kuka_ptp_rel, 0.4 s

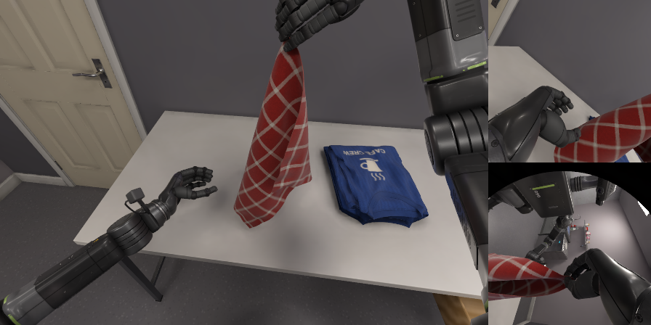R joints 87 24 -31 69 125 -107 -92, 453 -98 1375, 25 67 -70, -85 50 18, 0, tips 16 48 121, 21 58 125, 4 56 124, -12 53 122, -28 55 109. L joints 19 44 -46 111 -8 -11 138, 474 69 1021, 25 -96 -14, -97 -26 0, 41, tips 15 -19 124, 21 -75 125, 4 -75 125, -12 -76 122, -28 -78 109. Torso joints 391. Base. Head -3 45. Camera 74 -4 1486, 71 -4 -70, -5 -100 0

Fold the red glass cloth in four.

L: GRIP(41.0)
